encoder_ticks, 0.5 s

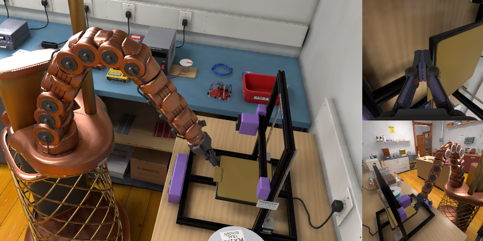R joints -46 9 2 29 43 -1 44, 484 438 937, 42 43 -80, 56 57 61, 0. Torso joints 579. Camera 1045 -212 1873, -58 48 -66, 59 81 7
1527,2153,2066,2379,2540,2041,2552,0,579

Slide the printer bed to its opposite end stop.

1530,2161,2055,2369,2549,2045,2560,0,579
